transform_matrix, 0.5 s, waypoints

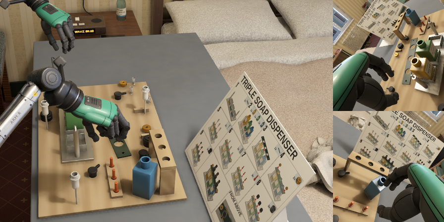R 572 -254 197, 13 9 -99, 98 -13 12, 39, tips 15 20 124, 24 74 125, 6 74 125, -10 41 66, -21 39 60. L 482 198 212, 18 -10 -98, -66 72 -20, 31, tips 15 -23 124, 24 -70 125, 6 -70 125, -10 -40 66, -22 -39 59. Base. Camera 483 -1173 902, 20 80 -56, 98 -22 4
right matrix: 0.123 0.983 0.134 0.572 0.987 -0.135 0.087 -0.254 0.103 0.122 -0.987 0.197; gripper: 0.039; thumb: 0.015 0.020 0.124; index: 0.024 0.074 0.125; middle: 0.006 0.074 0.125; ring: -0.010 0.041 0.066; little: -0.021 0.039 0.060
left matrix: -0.725 -0.664 0.184 0.482 -0.686 0.721 -0.101 0.198 -0.066 -0.199 -0.978 0.212; gripper: 0.031; thumb: 0.015 -0.023 0.124; index: 0.024 -0.070 0.125; middle: 0.006 -0.070 0.125; ring: -0.010 -0.040 0.066; little: -0.022 -0.039 0.059
base: 0.000 0.000 0.000

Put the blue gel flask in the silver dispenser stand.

right matrix: 0.672 0.721 0.170 0.611 0.720 -0.690 0.080 -0.263 0.175 0.068 -0.982 0.178; gripper: 0.040; thumb: 0.015 0.020 0.125; ring: -0.010 0.040 0.067
left matrix: -0.969 -0.204 0.138 0.476 -0.233 0.940 -0.249 0.270 -0.079 -0.274 -0.959 0.208; gripper: 0.032; thumb: 0.015 -0.024 0.124
